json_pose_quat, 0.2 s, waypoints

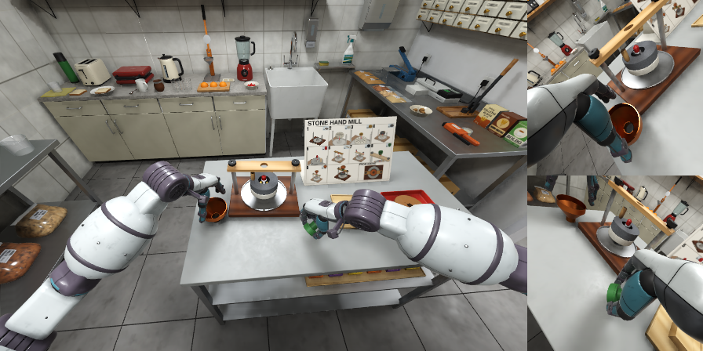R 509 -165 60, -4 5 -100, 87 50 -1, 23, tips 21 29 153, 22 90 154, 9 55 79. L 586 198 105, 1 0 -100, -96 30 -1, 119, tips 22 12 152, 34 -127 155, 9 -128 155. Base. Head 1 44. Camera 129 1 689, 72 1 -69, 1 -100 0
{"right": {"position": [0.509, -0.165, 0.060], "rotation": [0.031, -0.501, -0.865, -0.013], "gripper": 0.023, "thumb": [0.021, 0.029, 0.153], "index": [0.022, 0.090, 0.154], "middle": [0.009, 0.055, 0.079]}, "left": {"position": [0.586, 0.198, 0.105], "rotation": [0.002, -0.594, 0.805, -0.003], "gripper": 0.119, "thumb": [0.022, 0.012, 0.152], "index": [0.034, -0.127, 0.155], "middle": [0.009, -0.128, 0.155]}, "base": [0.000, 0.000, 0.000], "head": [0.009, 0.767]}

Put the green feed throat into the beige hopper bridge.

{"right": {"position": [0.510, -0.168, 0.059], "rotation": [0.102, -0.498, -0.859, -0.057], "gripper": 0.007, "thumb": [0.023, 0.049, 0.148], "index": [0.025, 0.069, 0.149]}, "left": {"rotation": [0.001, -0.594, 0.805, -0.002], "index": [0.034, -0.128, 0.155]}}
